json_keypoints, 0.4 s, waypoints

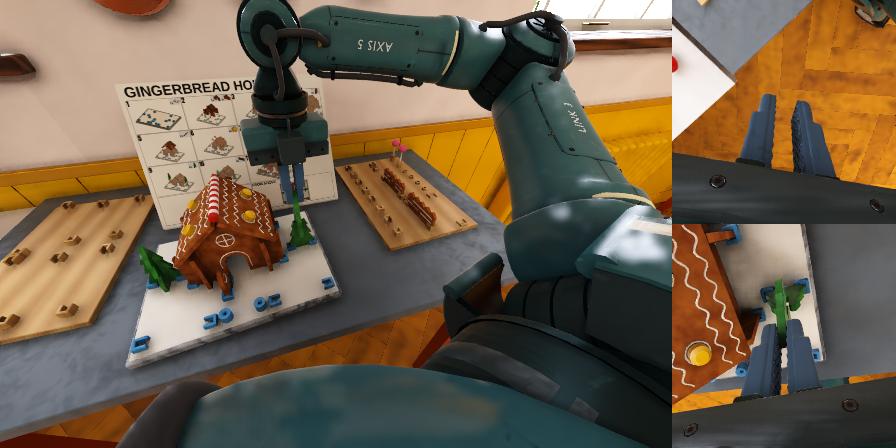R 402 -151 142, 0 1 -100, -20 -98 -1, 7. L 348 390 291, 0 1 -100, -94 -35 0, 15. Base. Head -32 43. Camera 100 -44 363, 62 -39 -68, -53 -85 0
{"right": {"points": [401.9, -152.6, 262.2, 404.5, -138.2, 142.3, 399.0, -164.6, 142.1]}, "left": {"points": [347.8, 389.6, 411.4, 331.6, 384.4, 291.4, 364.1, 396.4, 291.5]}, "base": [0.0, 0.0, 0.000], "head": [-0.563, 0.746]}

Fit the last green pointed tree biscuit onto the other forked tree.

{"right": {"points": [401.9, -152.5, 242.0, 404.5, -137.7, 122.2, 398.8, -165.0, 121.9]}, "base": [0.0, 0.1, 0.001]}
